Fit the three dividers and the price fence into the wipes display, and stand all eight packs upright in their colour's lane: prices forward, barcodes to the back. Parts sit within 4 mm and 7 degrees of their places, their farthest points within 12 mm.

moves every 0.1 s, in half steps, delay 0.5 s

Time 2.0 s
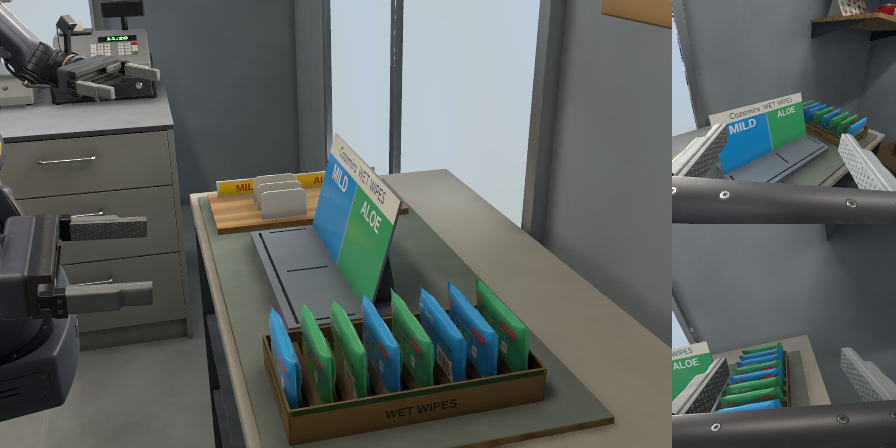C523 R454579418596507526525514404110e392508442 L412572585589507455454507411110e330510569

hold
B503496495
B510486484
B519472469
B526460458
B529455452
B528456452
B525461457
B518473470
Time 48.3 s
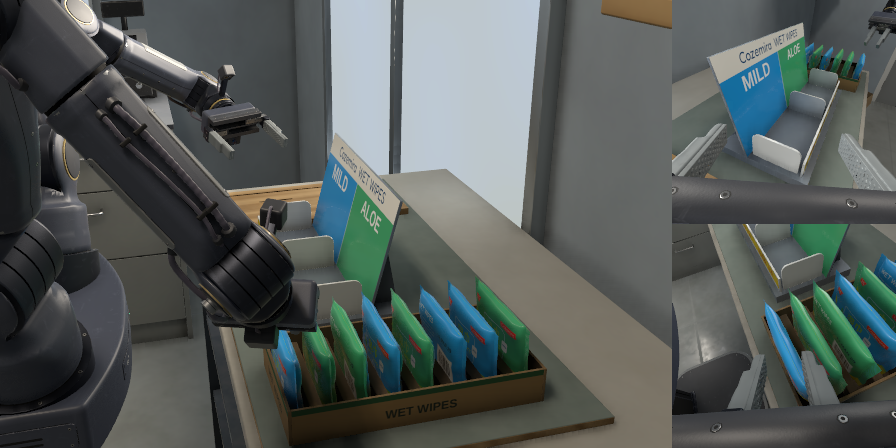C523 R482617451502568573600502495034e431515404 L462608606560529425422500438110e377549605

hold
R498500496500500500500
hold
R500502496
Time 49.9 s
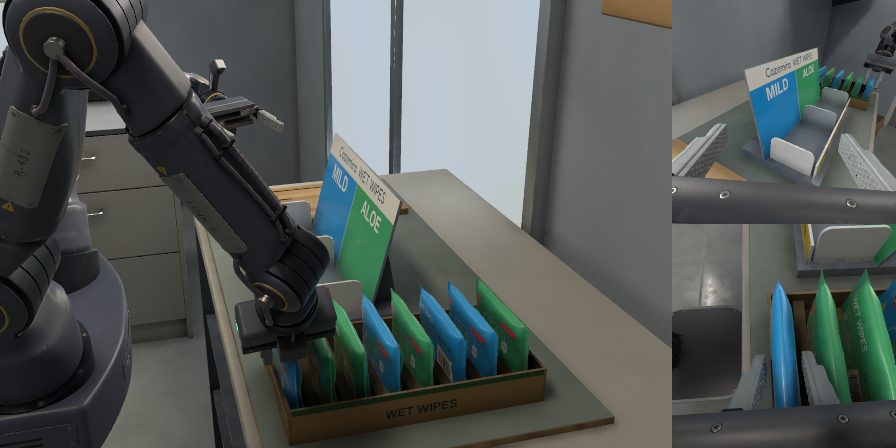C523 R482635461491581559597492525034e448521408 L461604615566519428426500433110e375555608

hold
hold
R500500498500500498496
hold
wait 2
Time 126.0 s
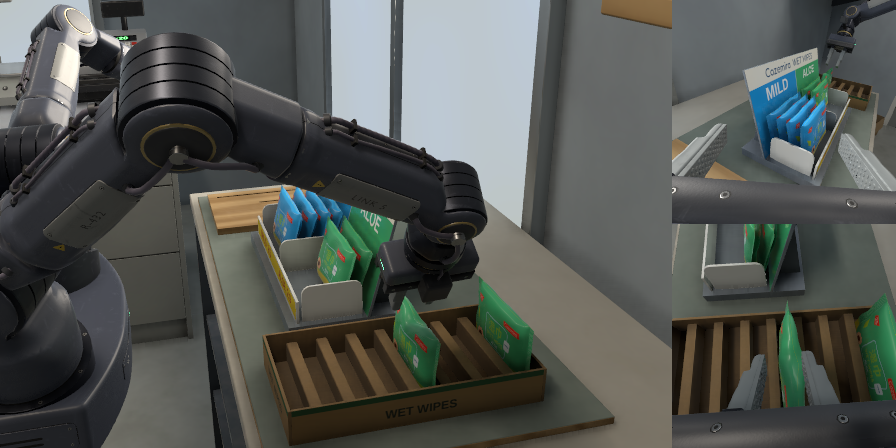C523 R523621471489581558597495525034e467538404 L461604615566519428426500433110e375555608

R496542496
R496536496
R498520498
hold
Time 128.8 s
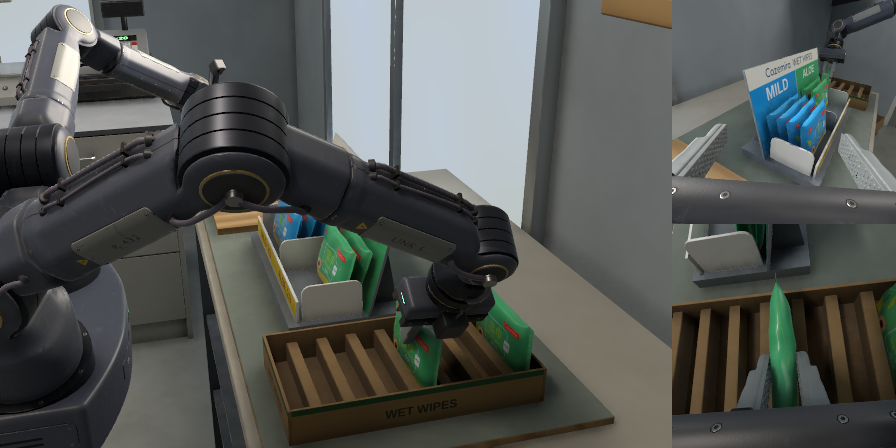C523 R526635472477581554596509527023e478550410 L461604615566519428426500433110e375555608

hold
hold
R498498498
hold
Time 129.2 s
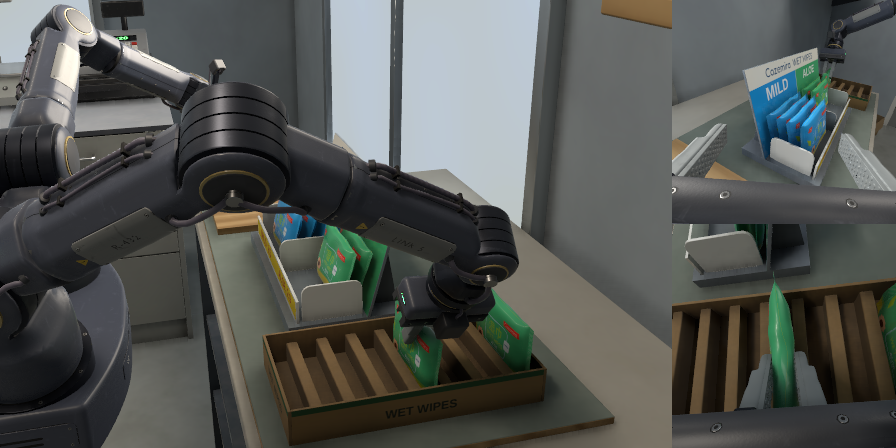C523 R526635472477581554596509527020e478550410 L461604615566519428426500433110e375555608

hold
hold
R500480500
R502458500
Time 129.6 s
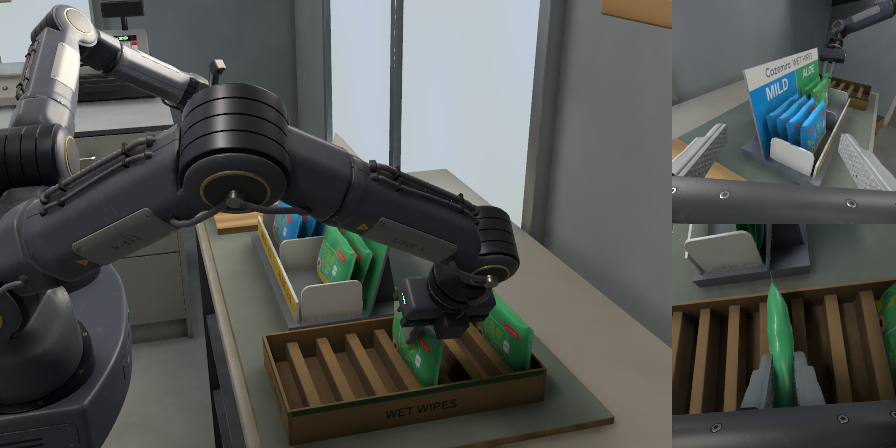C523 R526635472477581554596509527018e478550410 L461604615566519428426500433110e375555608

R504432500502500498500
R502414500502500496500
R496400500503500492500e465456493
R486396501503500488500e455448487
R456414507503500490500
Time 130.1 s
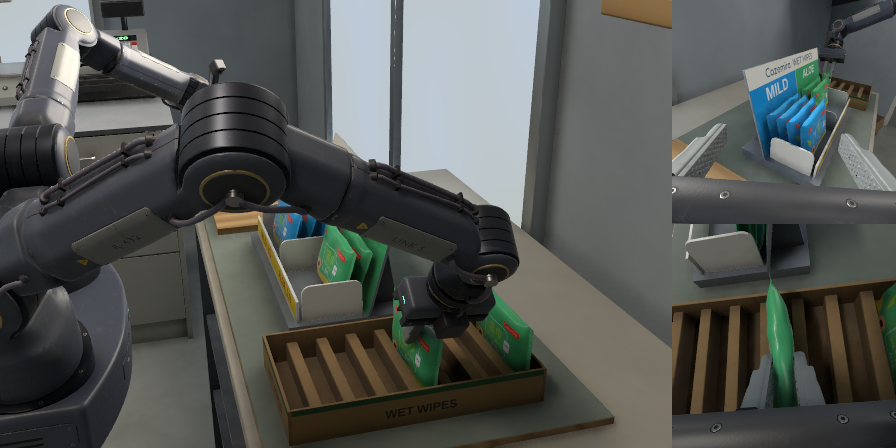C523 R526634472477581554596509527018e477549410 L461604615566519428426500433110e375555608

R425438518503502492500
R406468531
R405486541
R415496563500502500500
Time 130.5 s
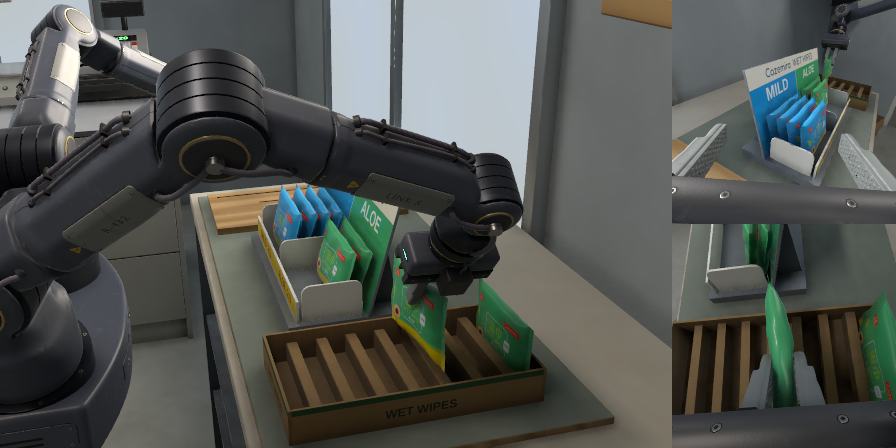C523 R527617472479581555596506527018e472541409 L461604615566519428426500433110e375555608

R430496580
R445498592500502502497
R460498599
R468498605e530508546
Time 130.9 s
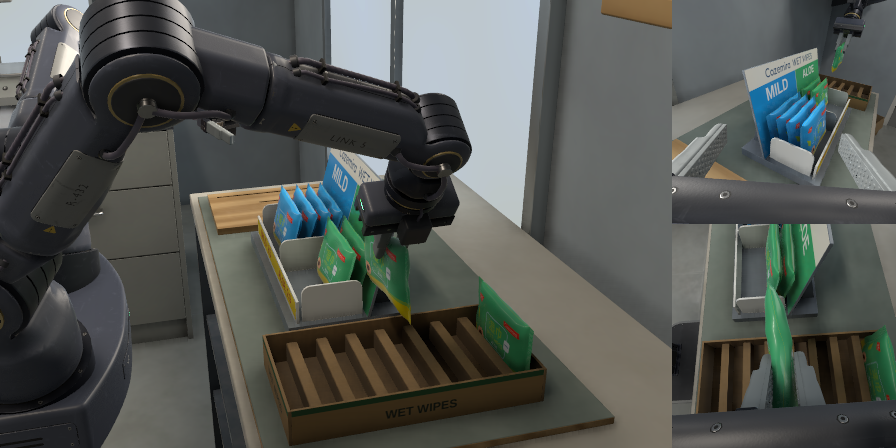C523 R514604476485581557596499526018e459529407 L461604615566519428426500433110e375555608

R472498602
R470498603
R473498596502500498500
R478498578
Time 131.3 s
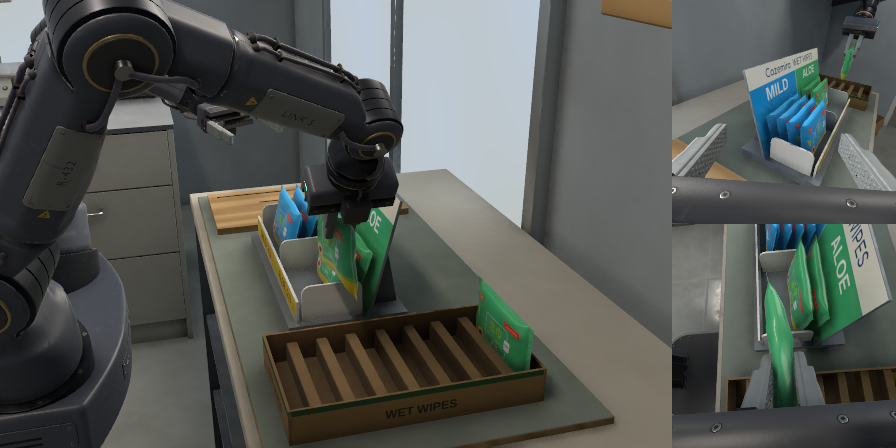C523 R499604492486581556597500525018e454523411 L461604615566519428426500433110e375555608

R486498551
R492496523
R496496506
hold
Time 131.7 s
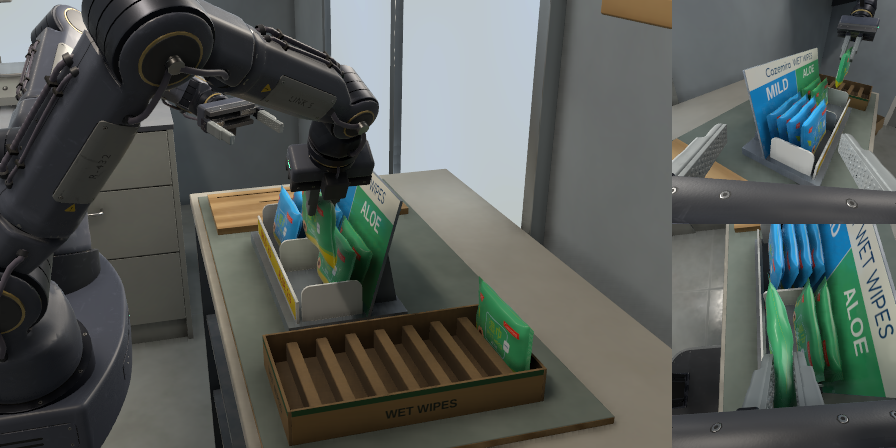C523 R493604514485581556597500525017e460525422 L461604615566519428426500433110e375555608

hold
hold
hold
R498498496
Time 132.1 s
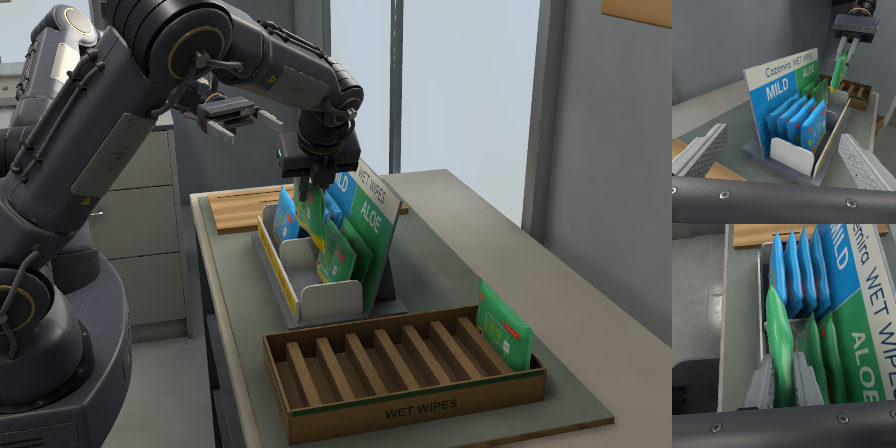C523 R489604526486581557597500525017e462525430 L461604615566519428426500433110e375555608

hold
hold
hold
hold
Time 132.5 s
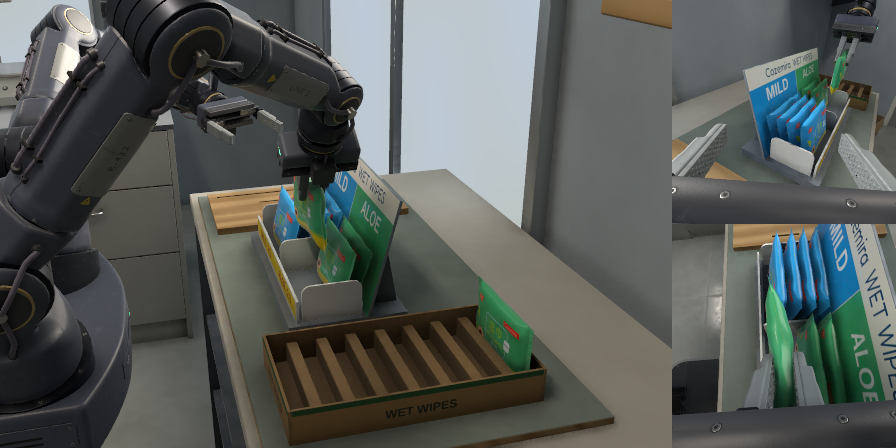C523 R490604527486581557597499525017e462525430 L461604615566519428426500433110e375555608

hold
hold
hold
hold
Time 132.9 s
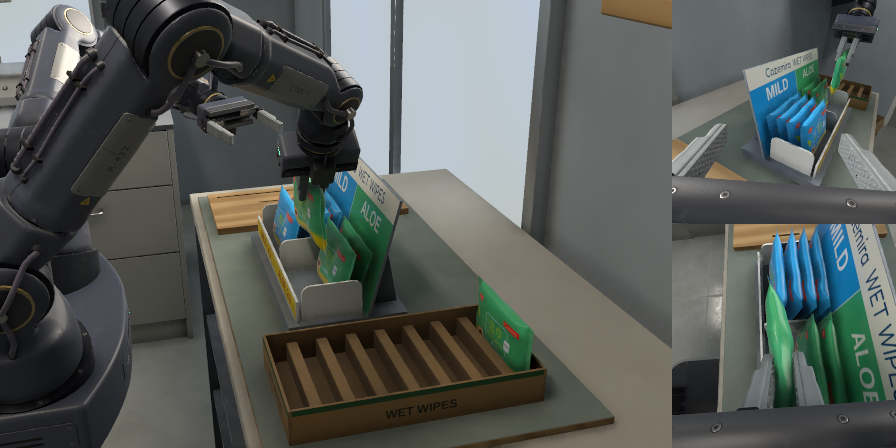C523 R489604526486581557597499525017e462525430 L461604615566519428426500433110e375555608

R496514496500502502500
R494536494500506502500
R491562493500510502500
R491574493498512502500
R496574496498510504500
R504560500500506504500e535532511
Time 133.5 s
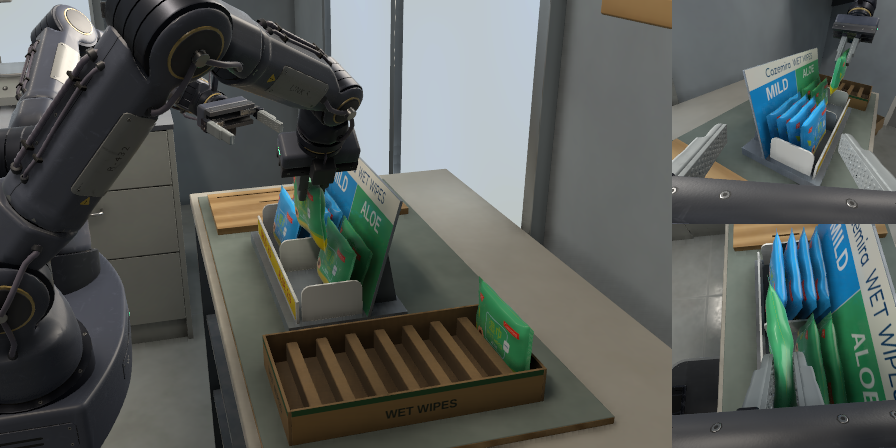C523 R489604526486581557597499525017e462525430 L461604615566519428426500433110e375555608

R512550499500504504500e535534509
R512540499e527530510
R508532499500500502500
R502524498
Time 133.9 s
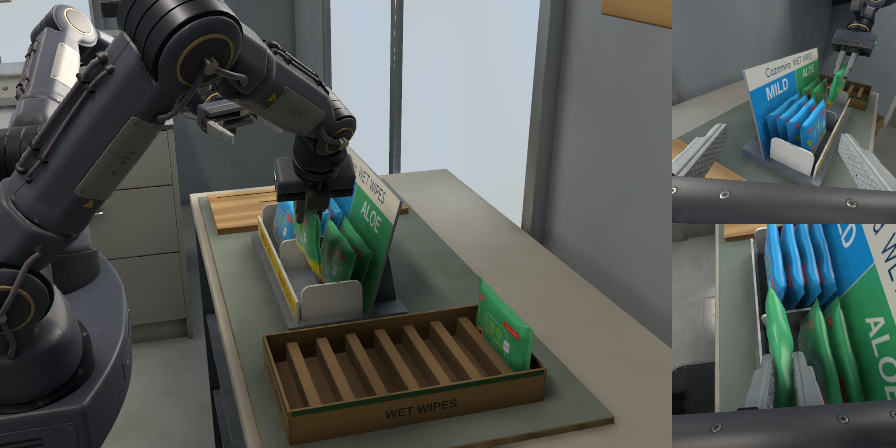C523 R488615526488581557598501519017e464528432 L461604615566519428426500433110e375555608

R500512498500500500500
hold
hold
hold
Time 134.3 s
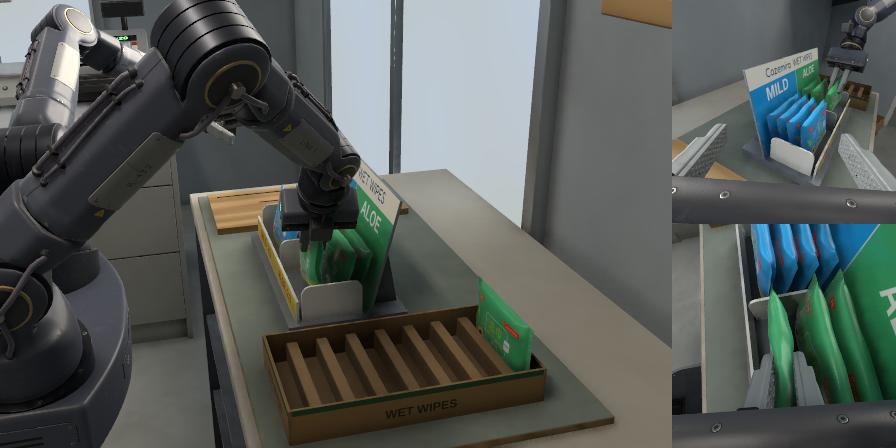C523 R490626526487581557599504516017e471534434 L461604615566519428426500433110e375555608

R498498498500500500506
hold
hold
hold
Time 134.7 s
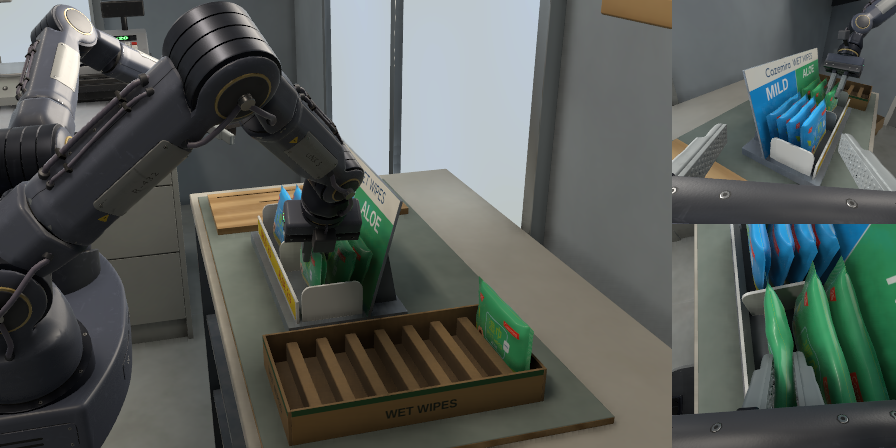C523 R490630526487581557599505516017e472536435 L461604615566519428426500433110e375555608

hold
hold
hold
hold
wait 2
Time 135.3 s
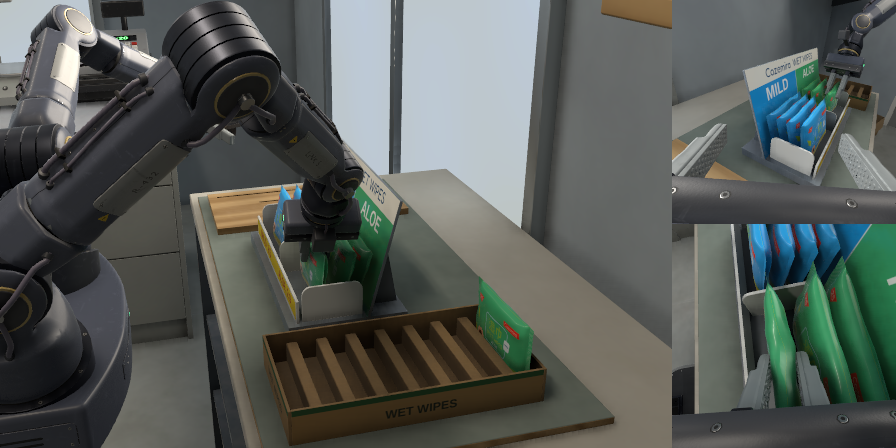C523 R490630526487581557599505516023e472536435 L461604615566519428426500433110e375555608

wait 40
R500496498500500498500
R504488498501496490500
R508480499504492480500
R512470501506490471500
R516462501508490469500
R512450497506492477500
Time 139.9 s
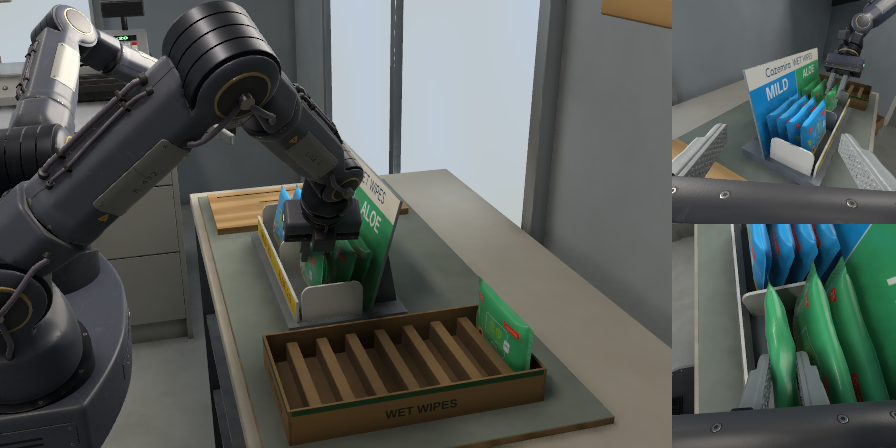C523 R490630526487581557599505516023e472536435 L461604615566519428426500433110e375555608

R511446483503494490511
R512448453498496504500
R520456420497500514500
R524474400497500516500e490502429
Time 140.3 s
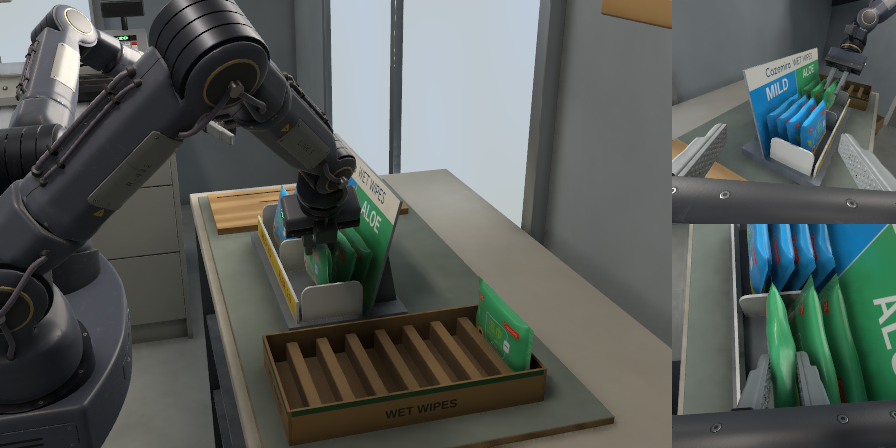C523 R493625527496581559597489521023e470533434 L461604615566519428426500433110e375555608

R528490394497500516500e497510434
R542502398497500516500e504518448
R559504407497500512500e513524463
R578508422499500508500
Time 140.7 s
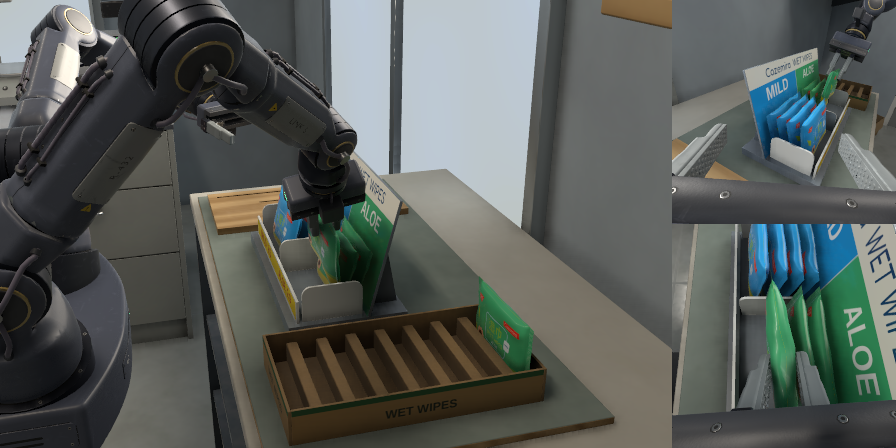C523 R495615521497580559596485525028e465528428 L461604615566519428426500433110e375555608

R594510439
R603516454500500500500
R608516464
R608516468500500496500
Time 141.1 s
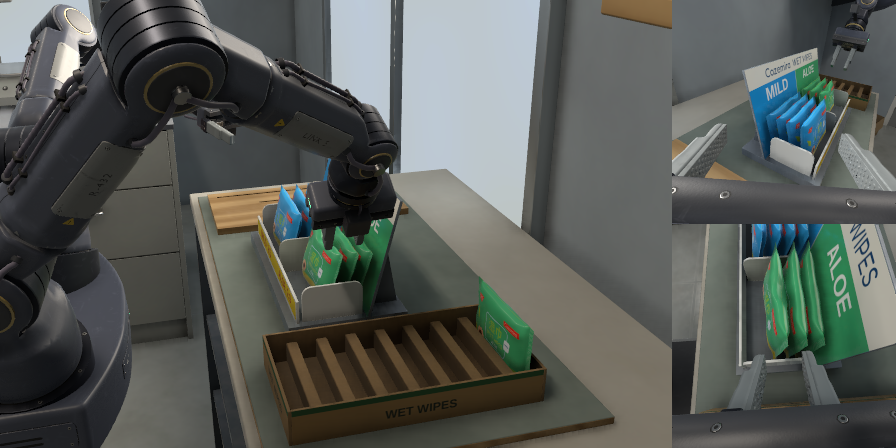C523 R503613500489581558597496525034e463529415 L461604615566519428426500433110e375555608

R606514470
R606514470502500494500
R596512473
R576510476
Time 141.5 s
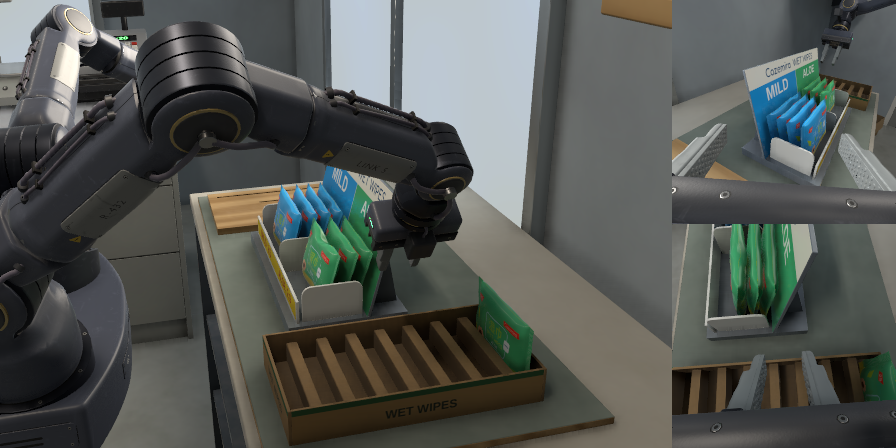C523 R523616488487581558597498525034e470537412 L461604615566519428426500432110e375555608

R553506484
R525500492
hold
hold
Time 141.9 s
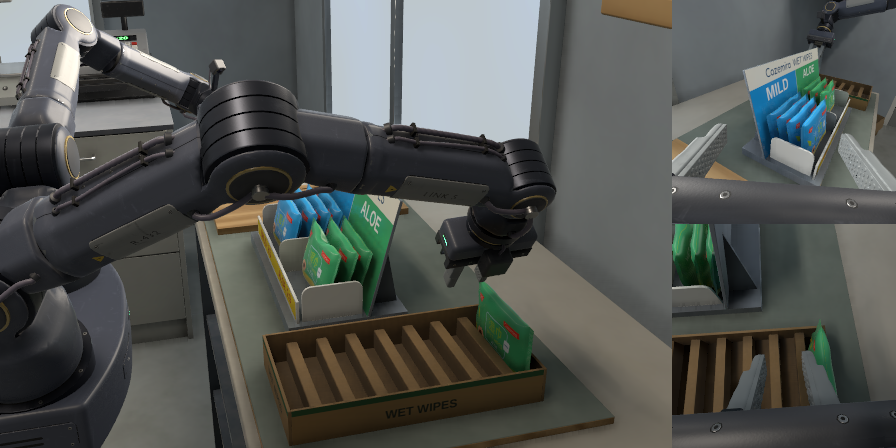C523 R545619482488581558597496525034e481551417 L461604615566519428426500432110e375555608

R498498498500500498500
hold
hold
R504514498500502506500
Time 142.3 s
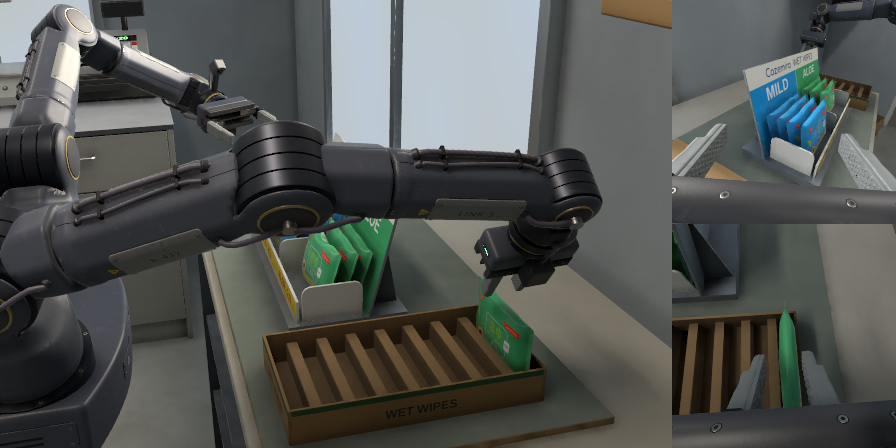C523 R555620479489581558597495525034e487562423 L461604615566519428426500433110e375554608

R508530499499502510500
R506550502497500510500
R502554500
R498550498
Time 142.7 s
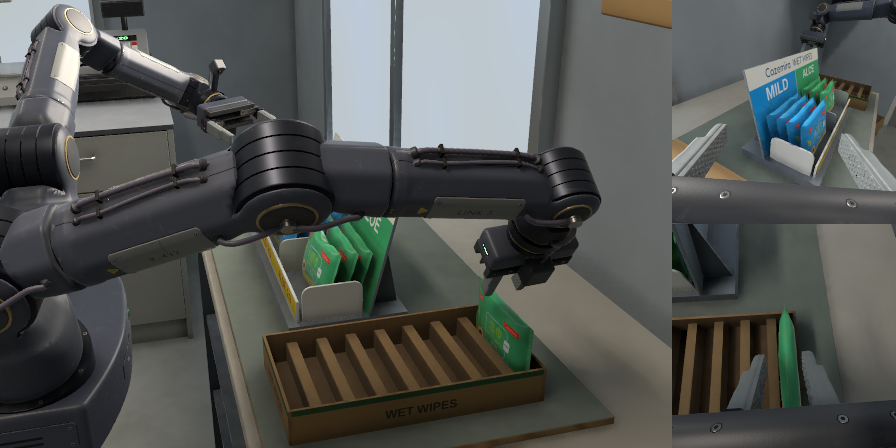C523 R555620479489581558597495525034e486561423 L461604615566519428426500433110e375554608

R498540496
R498524498
R498508498
hold
